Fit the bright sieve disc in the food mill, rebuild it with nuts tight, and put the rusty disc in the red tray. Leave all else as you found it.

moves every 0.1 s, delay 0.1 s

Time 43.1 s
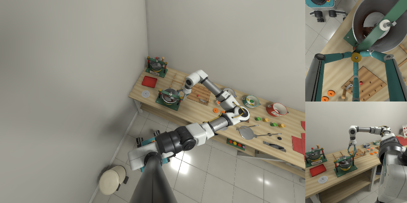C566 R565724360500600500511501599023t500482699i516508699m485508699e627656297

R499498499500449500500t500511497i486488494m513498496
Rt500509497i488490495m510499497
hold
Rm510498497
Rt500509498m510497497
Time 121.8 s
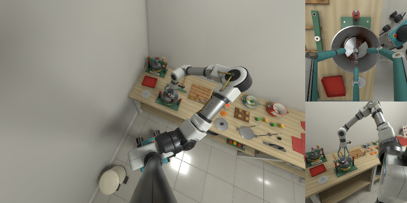C566 R539729371500600500420500440065t500461699i534520699m467519699e589599323

R499535498
R500523498
R500511498
R499504498
hold
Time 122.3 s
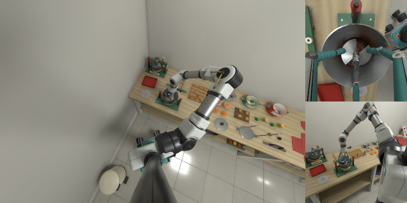C566 R540739371500600500420500440065t500461699i534520699m467519699e587603328

hold
hold
Rt500515500i489494500m510494500
Rt500519501i482490501m517490501
Rt500519501i482490501m517490501
Rt500513500i487492500m513492500
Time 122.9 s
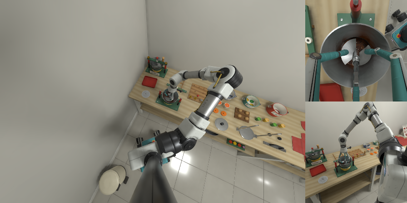C566 R539739371500600500420500440043t500474700i525514700m475514699e586603328

hold
Rt500504499i496497499
Rt500506498i493496498m503498499
Rt500508497i491494498m505498499
Rt500510497i488493497m507497499
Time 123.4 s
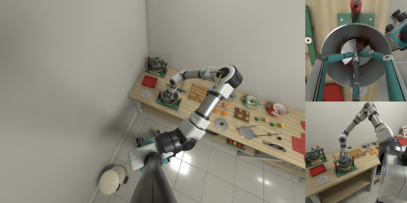C566 R539739371500600500420500440019t500485700i514508700m487507700e586603328

Rt500511496i487491496m508496498
Rt500512496i485489494m510495497
Rt500513496i484487493m511494496
hold
R499497499
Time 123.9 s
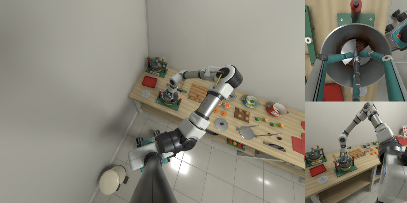C566 R539739371500600500420500440017t500486700i513508701m487508700e586603328

R499491499
R499482499
R499474498
R500467498
R500455499
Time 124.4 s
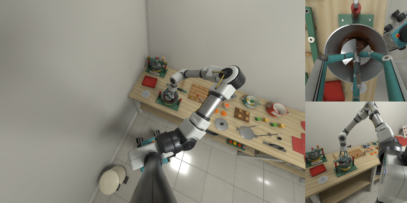C566 R539734371500600500420500440017t500486700i513508701m487508700e587601326

R501444499e515485474
R505440497e518486470
R513445496e522490469
R529459494e529499467
R545472492
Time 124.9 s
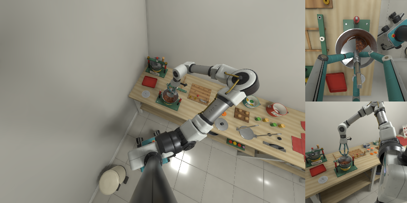C566 R542712371500600501420500440017t500486700i513508701m487508700e594594315

R562485489
R571492488
R574498487
R572502488
R563513489
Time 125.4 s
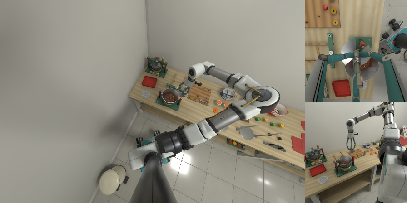C566 R569707367499600501420499440017t500486700i513508701m487508700e610600297

R553526490
R541544492
R532558494
R521569495
R512574496
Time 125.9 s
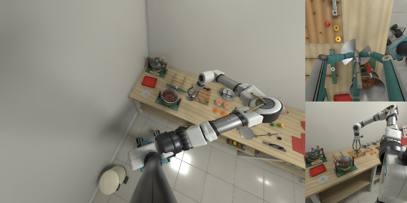C566 R589724365499600500420499440017t500486700i513508701m487508700e619609289

R504575497
R501573498
R499562499
R499548499
R498531499
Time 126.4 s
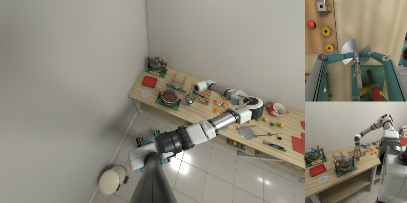C566 R591755364500600500420499440017t500486700i513508701m487508700e623628298

R498519499
hold
R499502499
hold
hold
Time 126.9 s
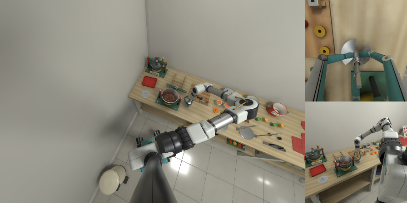C566 R591762364500600500420500440017t500486700i513508701m487508700e624636299

R499499498t500501500i499499500m501499500
Rt500501500i500500501m500500501
Rt500499500i501500500m499501500
R499499499t500499499i501500499m499501499
Rt500498499i501501499m498501499
Rt500498500i502501500m498501500
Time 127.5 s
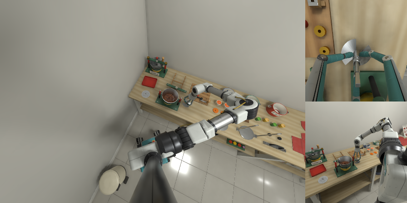C566 R591762364500600500420500440021t500484700i515509701m486509701e624636299

Rt500492500i506503499m493504500
Rt500491500i507504499m493504499
Rt500494500i505503499
Ri502501500
hold
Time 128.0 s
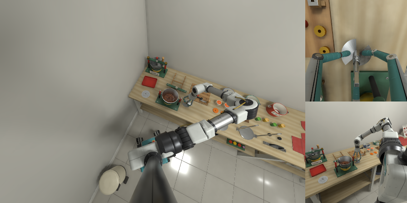C566 R591762364500600500420500440039t500475700i522513700m478513699e624636299

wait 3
R499493499
R499484499
R499469499
R499452499m500499500
R499438498
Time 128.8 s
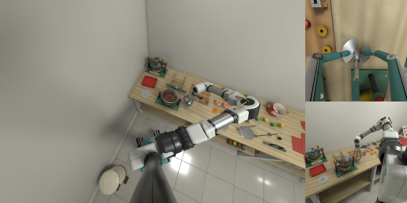C566 R591758364500600500420500440039t500475700i522513700m478513699e624632299

R499429499
R499432498
R499443498
R499461498
R499479499
